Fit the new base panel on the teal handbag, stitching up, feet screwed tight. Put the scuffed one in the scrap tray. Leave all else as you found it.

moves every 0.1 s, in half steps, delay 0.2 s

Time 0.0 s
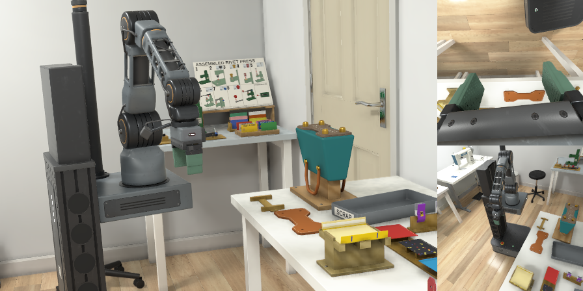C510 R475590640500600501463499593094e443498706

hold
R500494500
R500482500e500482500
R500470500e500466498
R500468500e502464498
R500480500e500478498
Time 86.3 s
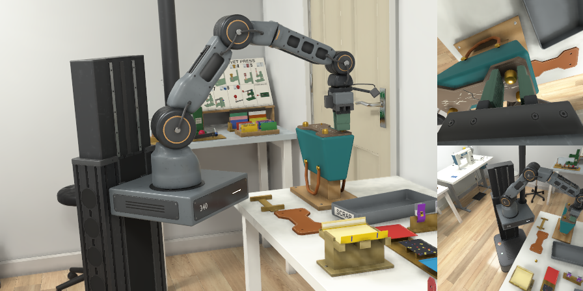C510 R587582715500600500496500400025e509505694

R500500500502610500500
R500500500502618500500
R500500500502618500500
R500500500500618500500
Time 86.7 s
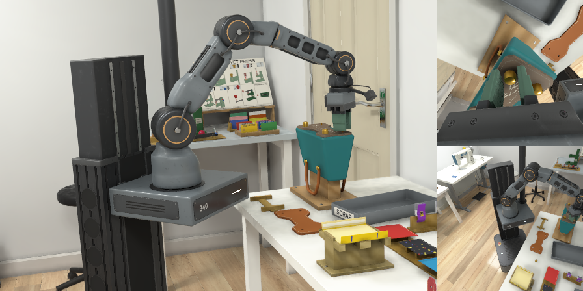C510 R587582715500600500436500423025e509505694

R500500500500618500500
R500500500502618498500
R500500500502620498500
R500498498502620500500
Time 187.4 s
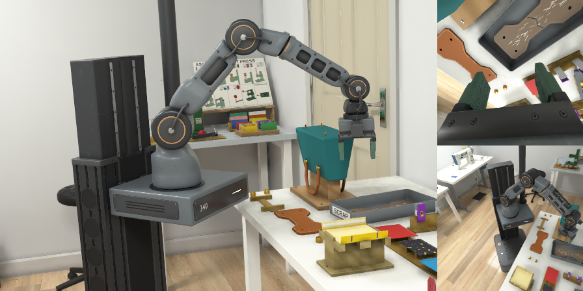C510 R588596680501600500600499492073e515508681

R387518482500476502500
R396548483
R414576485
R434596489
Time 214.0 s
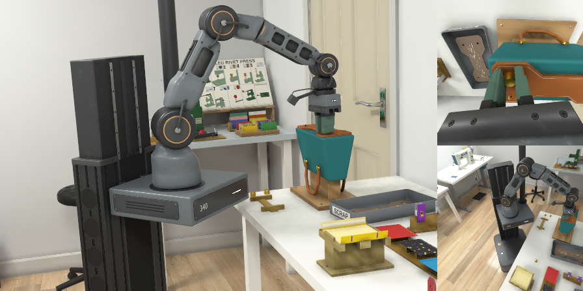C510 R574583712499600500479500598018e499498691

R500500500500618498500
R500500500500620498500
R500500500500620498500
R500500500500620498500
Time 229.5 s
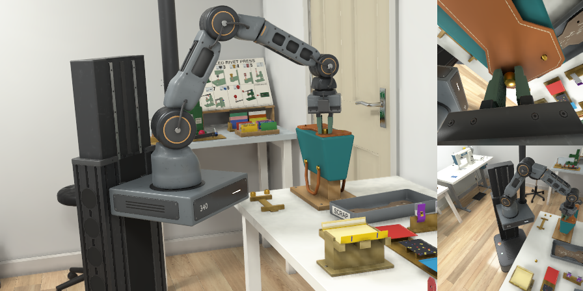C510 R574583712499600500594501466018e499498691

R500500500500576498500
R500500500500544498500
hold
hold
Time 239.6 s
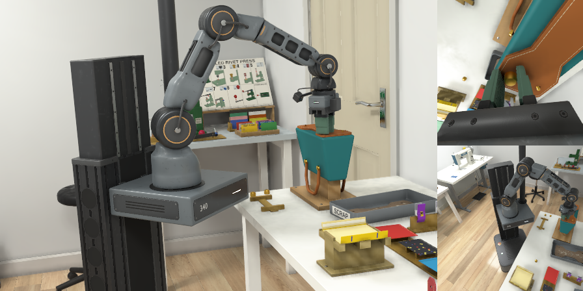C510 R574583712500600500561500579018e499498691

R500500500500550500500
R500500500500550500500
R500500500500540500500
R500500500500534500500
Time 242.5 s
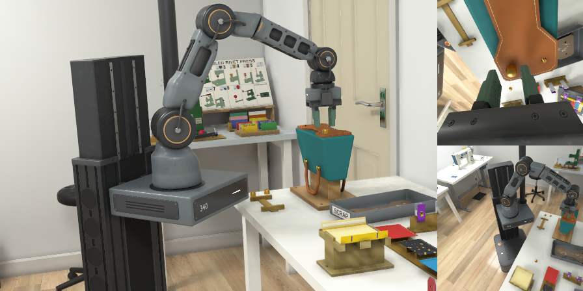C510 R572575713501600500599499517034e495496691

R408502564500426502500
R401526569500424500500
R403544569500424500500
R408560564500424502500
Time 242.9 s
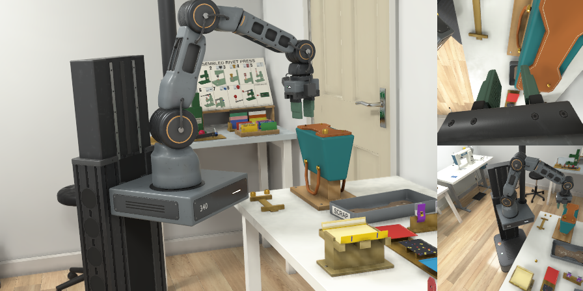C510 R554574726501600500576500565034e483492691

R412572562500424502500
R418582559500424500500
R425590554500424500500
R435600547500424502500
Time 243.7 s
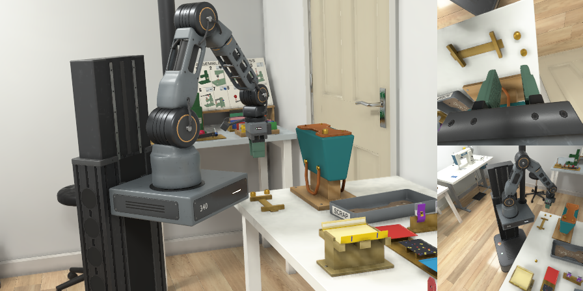C510 R522612748500600499472500596034e486497707

R489584509502426500500
R496558502502442500500
R498534500500460500500
R500516500500478500500
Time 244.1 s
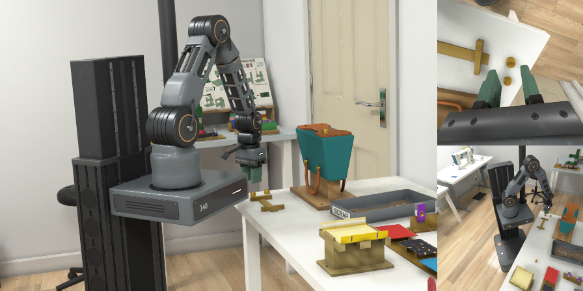C510 R519629751500600500431500572034e492504717

hold
hold
hold
R500516502
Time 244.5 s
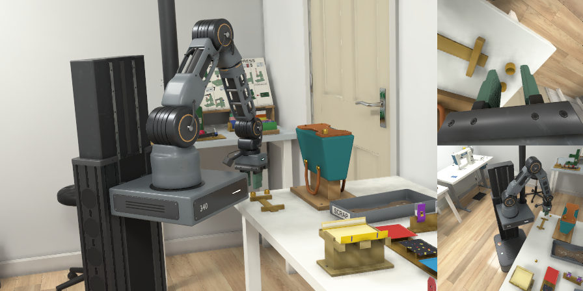C510 R519632751500600500421500562034e494506720

R500532502
R500534502
R500524500
R500512500
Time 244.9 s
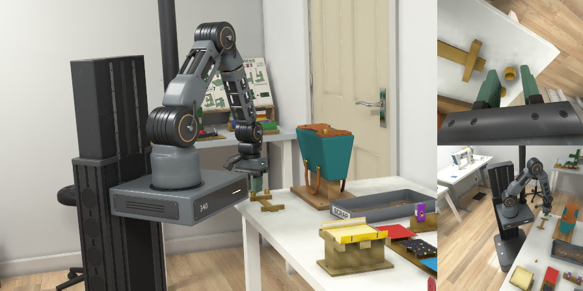C510 R519637751500600500421500562034e497510723

hold
hold
hold
R500500500500500500466
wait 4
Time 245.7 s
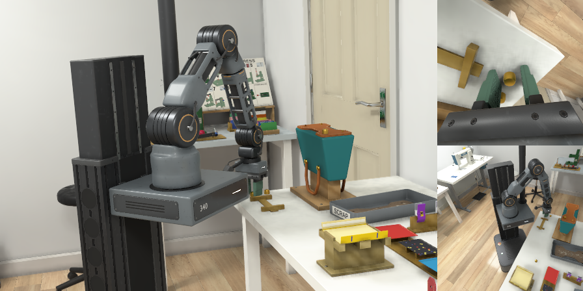C510 R519639751500600500421500562034e497511724

hold
hold
hold
R500486500500498500500
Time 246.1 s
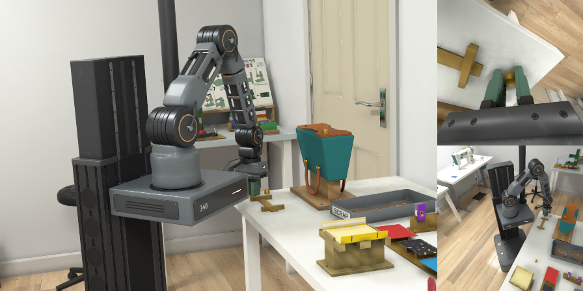C510 R519639751500600500421500562017e497511724

R502464498500496500500
R508436497500480500500
R518410500500454500500
R530394501498432500500
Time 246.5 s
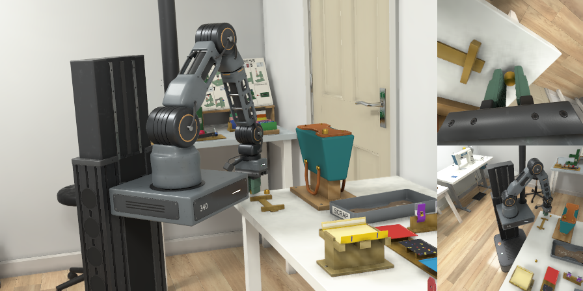C510 R519634751500600500419500559017e494506720

R540392500498418500500
R550390501498412500500
R556392500500410498500
R560394500500410498500
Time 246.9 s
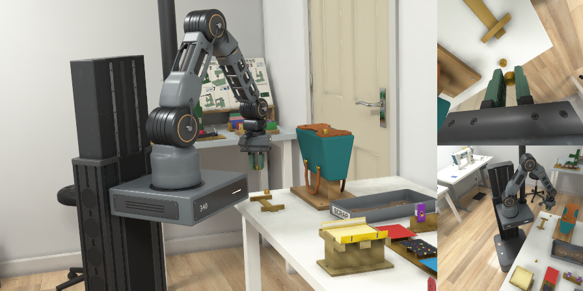C510 R526611751500600500401500510017e487497707

R562396502498412500500
R568400501498410500500
R574404500498410498500
R579412502498412498500
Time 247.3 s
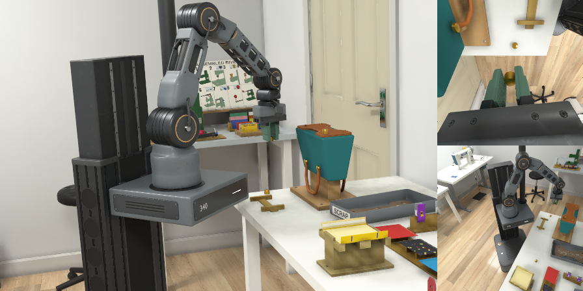C510 R540588751500600500416500446017e485495701

R581426502498410500500
R575454502498410500500
R562492502500410500500
R544526501500412500500
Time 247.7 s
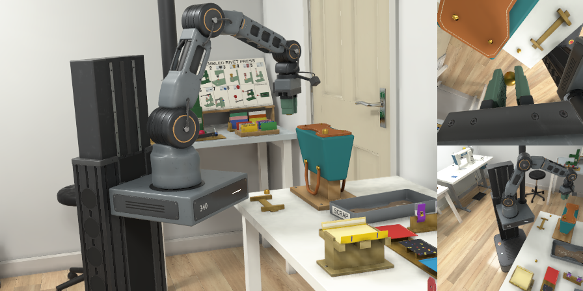C510 R556570752500600500468500405017e492497703

R524550501500416498500
R510552501500432498500
R502538500500460500500
R502520500500482500500
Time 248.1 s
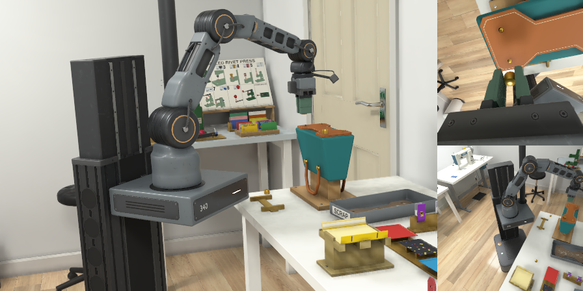C510 R564575752500600500525500403017e497501705

R500508498
hold
hold
R500500500
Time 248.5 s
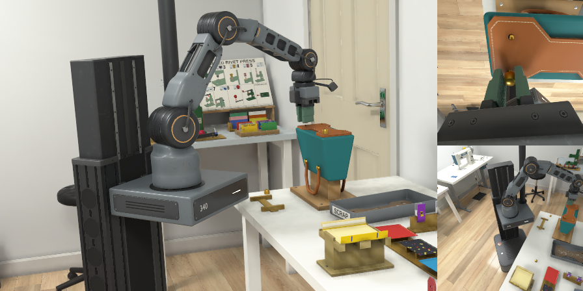C510 R565580752500600500543500410017e499502706

R500504502
R500512502
R500514500500514500500
R500508500500540500500
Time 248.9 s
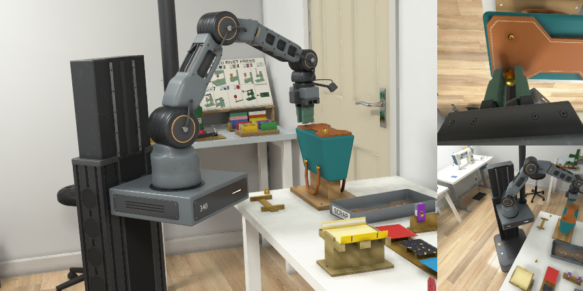C510 R565581752500600500543500410017e499502706

R500504500500570500500
R500504500502596500500
R500504500502608500500
R500504500502612500500
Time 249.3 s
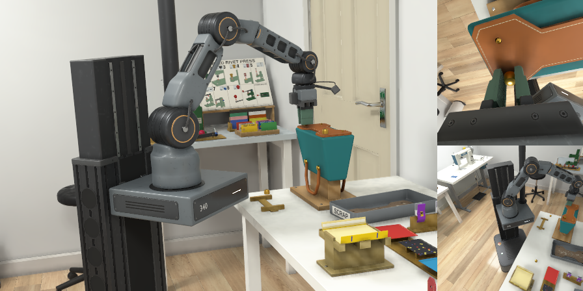C510 R565582752500600500496500400017e499502707

R500504500502612500500
R500504500502612500500
R500504500502614498500
R500504500502614498500
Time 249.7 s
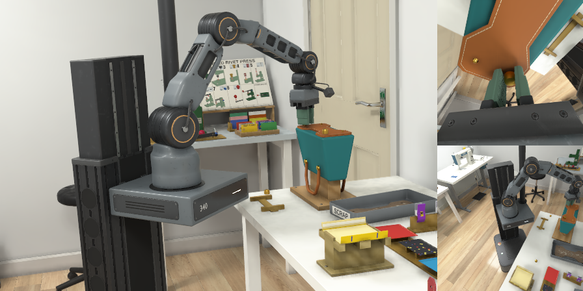C510 R565582752499600499424499435017e499502707

R500504500504612498500
R500504500504614498500
R500504500502614498500
R500504500502612498500
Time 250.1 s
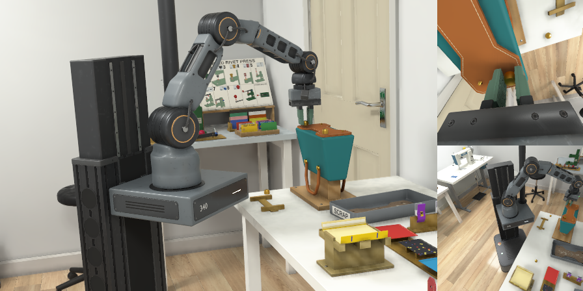C510 R565582752499600500400499503017e499502707

R500504500502612498500
R500504500500614498500
R500504500500614500500
R498504500502612500500
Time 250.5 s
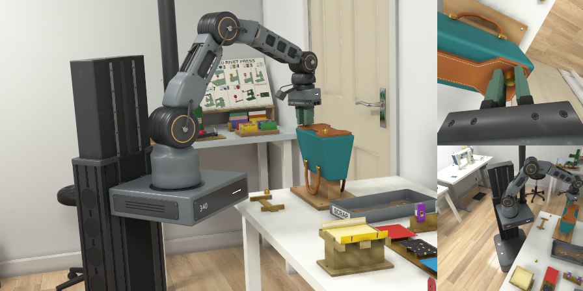C510 R565582752500600500445500583017e499502706

R498504500502612500500
R498504500500612500500
R498504500502614500500
R500504500502614500500
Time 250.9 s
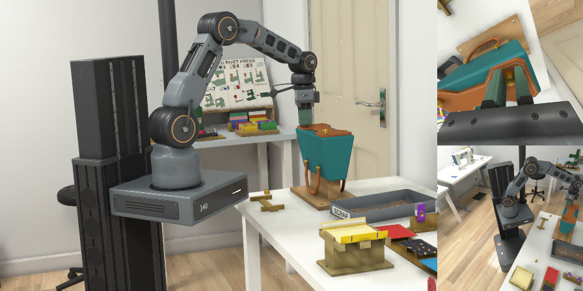C510 R565582752500600500514500599017e499502706

R500504500502614500500
R500502500502612500500
R500500500502612500500
R500500500502612498500
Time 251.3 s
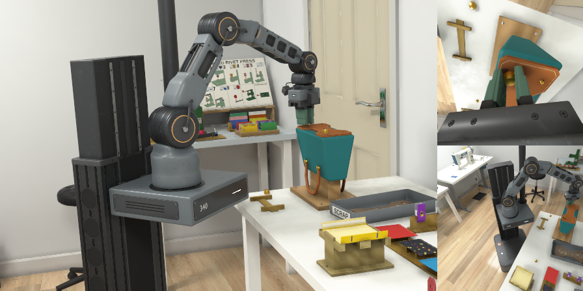C510 R565582752500600499589501546017e499502707

R500498500502612498500
R500498500502612498500
R500496500502602498500
R500496500502584498500
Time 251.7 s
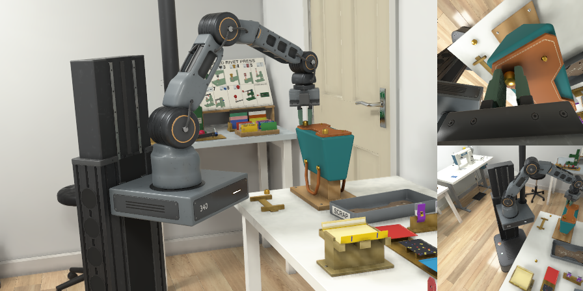C510 R565582752499600499597501475017e499502707

R500496500502556498500
R500496500502526498500
hold
hold
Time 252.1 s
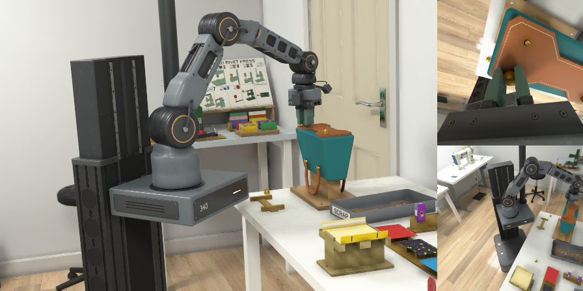C510 R565582752499600500570500429017e499502707

R500500500500500500500
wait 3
R498498500500496500510
R498496500500494498507
R498496500500492498500
R498498500500488500500
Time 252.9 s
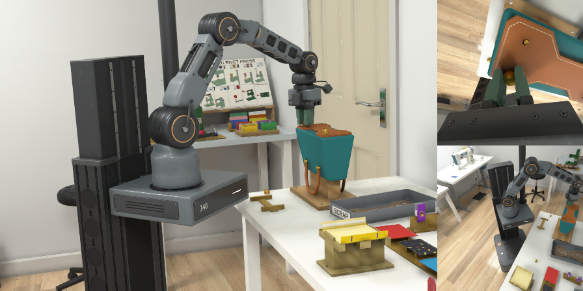C510 R565582752500600500570500429017e499502706

R500500500500466500500
R502500500500440500500
R500500498498412500500
R500502498498392500500
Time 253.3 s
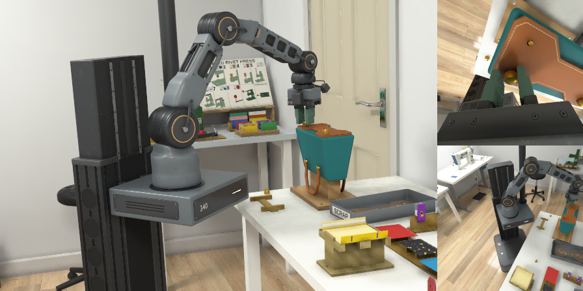C510 R565582752500600500583500444024e499502706

R500500500498382500500
R500500500500380500500
R500500500500380500500
R500500500498382500500
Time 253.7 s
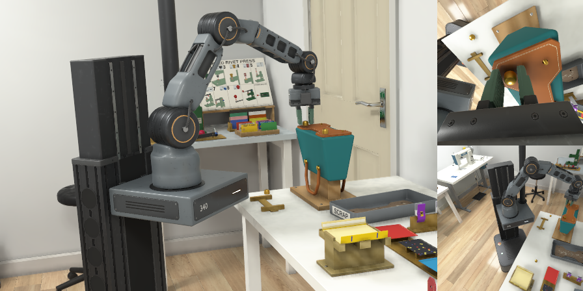C510 R565582752500600500599500510024e499502706

R500500500498382500500
R500500500500380500500
R500500498500380500500
R500500498498380500500
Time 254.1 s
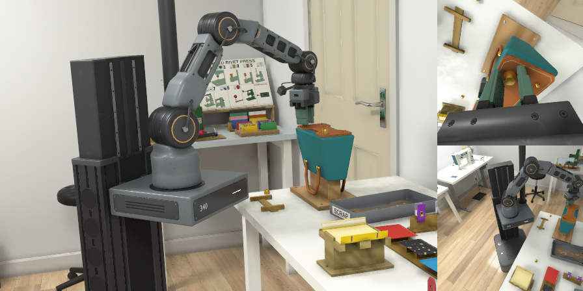C510 R565582752500600500554500584024e499502707

R500500500498382500500
R500502500498382500500
R500500500500380500500
R500500500500380500500
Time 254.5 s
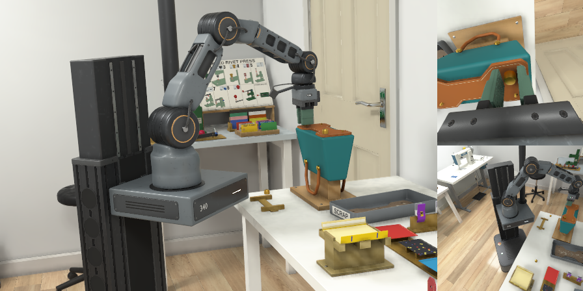C510 R565582752500600500458500591024e499502706

R500500498498382500500
R498500498498382500500
R500500500500380500500
R500500500500380500500
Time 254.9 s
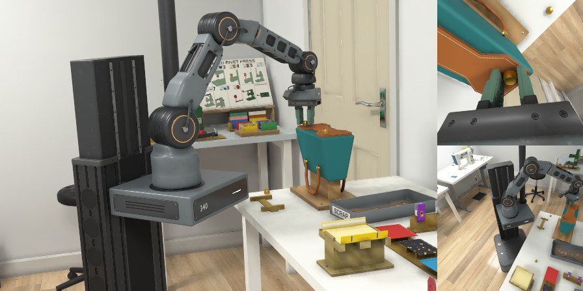C510 R565582752500600500406500535024e499502706

R500500500498382498500
R500500500498382498500
R500500500498382500500
R500500498498382500500
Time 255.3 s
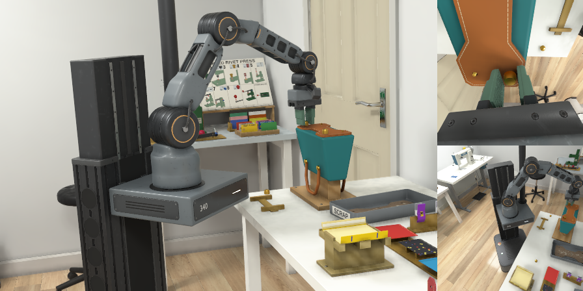C510 R565582752500600500421500439024e499502706

R500500500500380500500
R500500500500384500500
R500502500498402500500
R500502498498424500500
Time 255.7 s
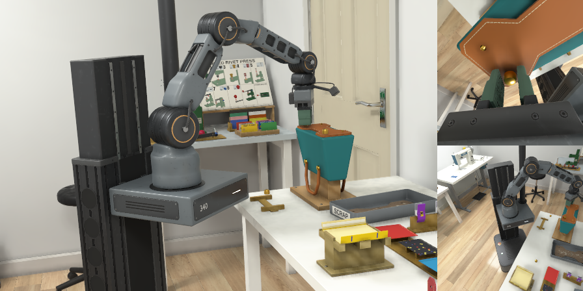C510 R565582752500600500498500400024e499502706

R500500500500456500500
hold
hold
hold
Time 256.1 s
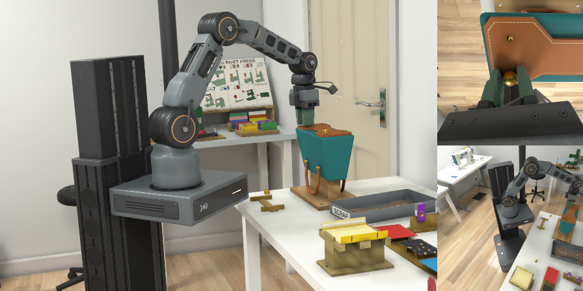C510 R565583752500600500543500410024e499502706

R500498498500504500476
R500498498500506500500
R500500500500506500500
R500500500500512500500
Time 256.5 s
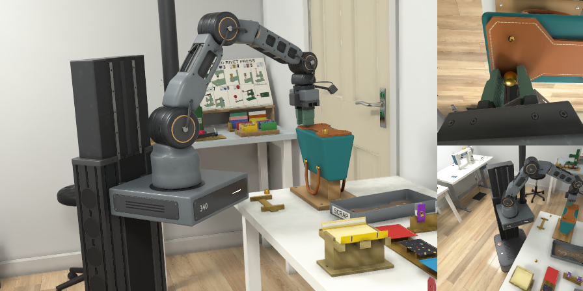C510 R565582752500600500542500409024e499502706

R498500500500534500500
R500500500500562500500
R500500500502590500500
R500500500502608500500
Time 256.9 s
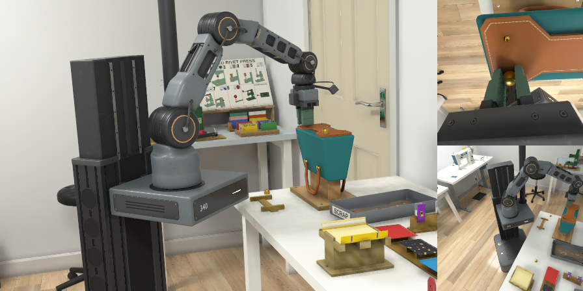C510 R565582752500600500524500403018e499502706

R500500500502616500500
R500500500502620500500
R500500500502620500500
R500500500502620500500
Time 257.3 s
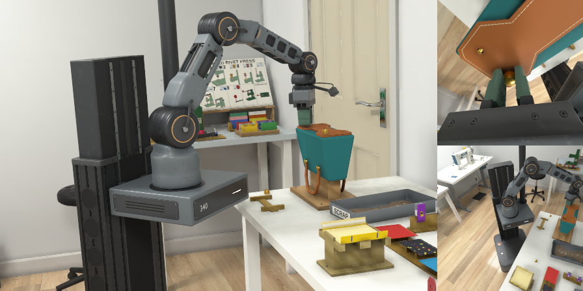C510 R565582752500600499446499416018e499502707

R500500500504618498500
R500500500504618498500
R500500500502618498500
R500500500502618498500
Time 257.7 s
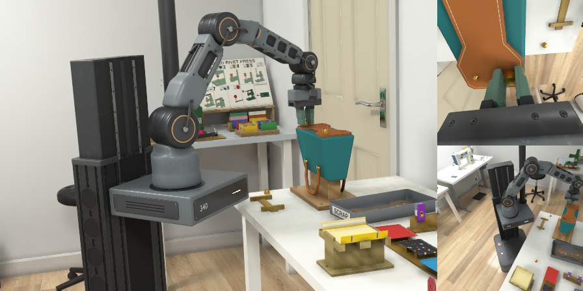C510 R565582752499600499402499479018e499502707

R500500500502620498500
R500500500502620498500
R500500500502620498500
R500500500502618500500
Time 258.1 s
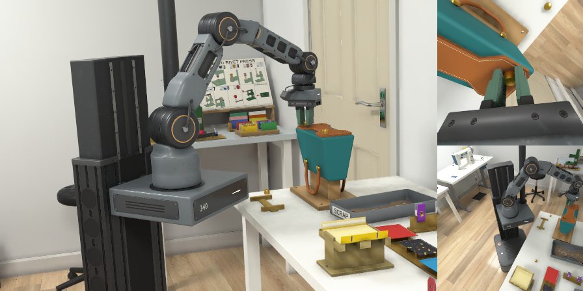C510 R565583752500600500430500571018e499502706

R500500500502618500500
R500500500502618500500
R498500500502620500500
R498500500502620500500
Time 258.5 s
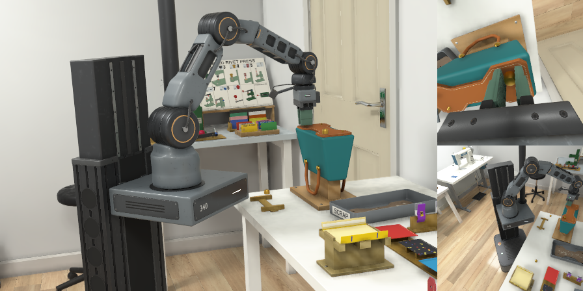C510 R565583752500600500500500600018e499502707

R500500500502618500500
R500500500502618498500
R500500500502620498500
R500500500502620498500
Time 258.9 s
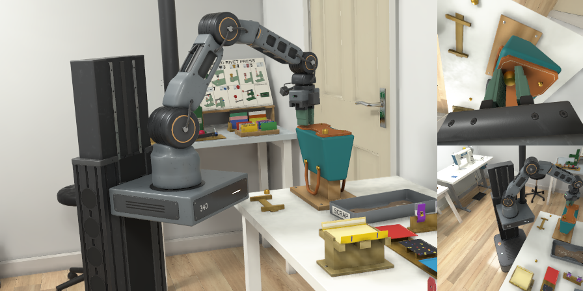C510 R565583752499600499578501562018e500502707

R500500500502620498500
R500500500502616498500
R500500500502598496500
R500500500502576498500
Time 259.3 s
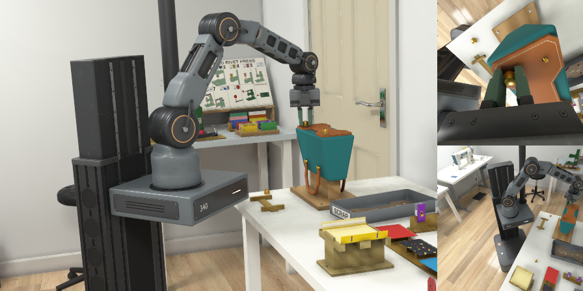C510 R565583752499600500597501477018e500502707

R500500500500544498500
hold
hold
hold
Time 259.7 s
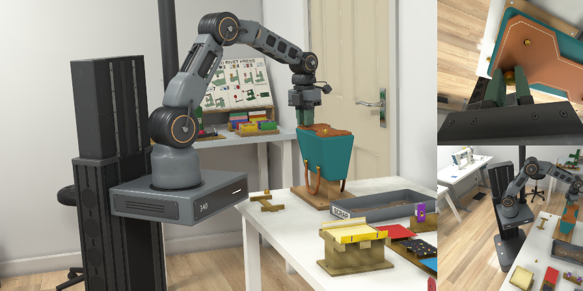C510 R565583752499600500570501428018e499502707

R500500500500496498510
R500500500500494498507
R500500500500494498500
R500500500500488500500
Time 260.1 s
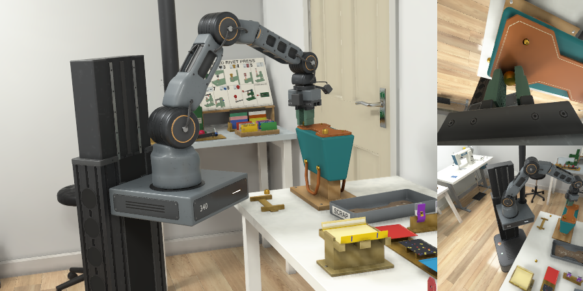C510 R565583752500600500570501429018e499502706

R500500500498466500500
R500500498498438498500
R500500500500410498500
R498500500500392500500
